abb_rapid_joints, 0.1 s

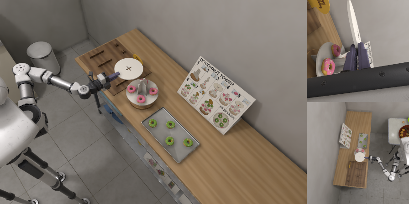R joints -70 92 96 141 6 -59 -6, 766 -48 211, 98 -21 -1, 1 0 100, 4. Torso joints 610. Base. Camera 200 -716 1247, 45 31 -84, 63 -77 6
MoveAbsJ [-69.7,92.1,96.2,140.6,6.2,-59.2,-6.0], vmax, fine, tool0;
g_MoveTo 4.5;
Set_torso [610.5];
Set_base [0.0,0.0,0.0];

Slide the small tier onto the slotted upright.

MoveAbsJ [-61.5,95.0,91.7,140.6,0.2,-67.1,-5.2], vmax, fine, tool0;
g_MoveTo 0.3;
Set_torso [608.5];
Set_base [0.1,0.0,0.0];
